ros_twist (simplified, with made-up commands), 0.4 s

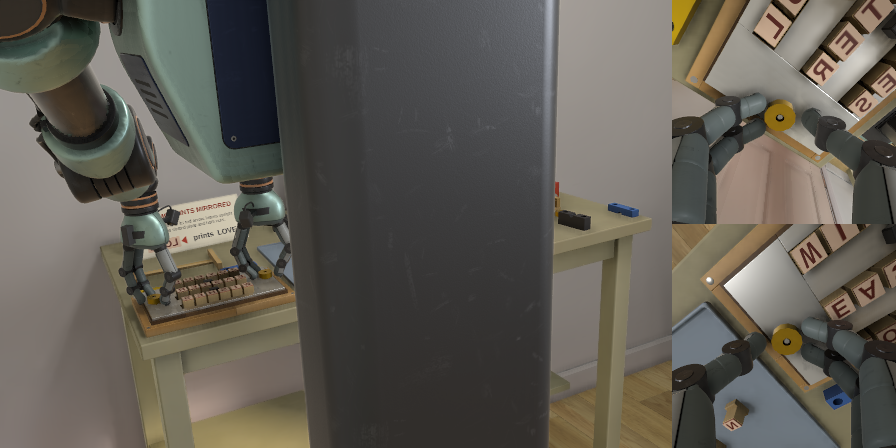R 621 -107 43, 0 0 -100, 55 83 0, 27, tips 0 -23 146, 12 22 146, -12 21 147. L 621 93 42, -1 0 -100, -82 -57 1, 28, tips 0 23 146, 12 -22 147, -12 -22 147. Base. Camera -489 233 479, 87 -38 -30, -42 -91 -7

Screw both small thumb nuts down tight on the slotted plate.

right_twist: {linear: {x: 0.000, y: 0.003, z: -0.002}, angular: {x: 0.02, y: -0.01, z: -0.24}}
right_gripper: {position: 0.017}
right_thumb: {thumb_x: 0.000, thumb_y: 0.011, thumb_z: 0.000}
right_index: {index_x: 0.000, index_y: -0.011, index_z: 0.000}
right_middle: {middle_x: 0.000, middle_y: -0.011, middle_z: 0.000}
left_twist: {linear: {x: 0.003, y: 0.002, z: 0.002}, angular: {x: 0.00, y: -0.03, z: -0.26}}
left_gripper: {position: 0.017}
left_thumb: {thumb_x: 0.000, thumb_y: -0.013, thumb_z: 0.000}
left_index: {index_x: 0.000, index_y: 0.013, index_z: 0.000}
left_middle: {middle_x: 0.000, middle_y: 0.015, middle_z: 0.000}
cmd_vel: {linear: {x: 0.000, y: 0.000}, angular: {z: 0.000}}
